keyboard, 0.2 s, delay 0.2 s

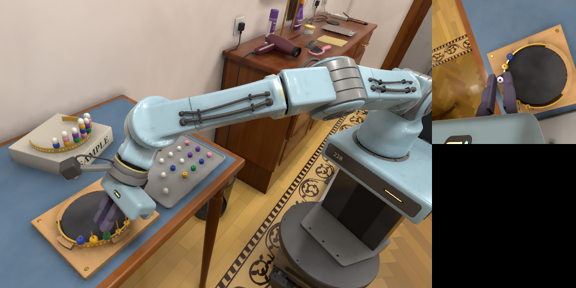R -159 426 307, -42 81 -41, -70 0 71, 13. Camera 1289, 6 61 79, 99 -10 0

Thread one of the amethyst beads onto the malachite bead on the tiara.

> f9 x4
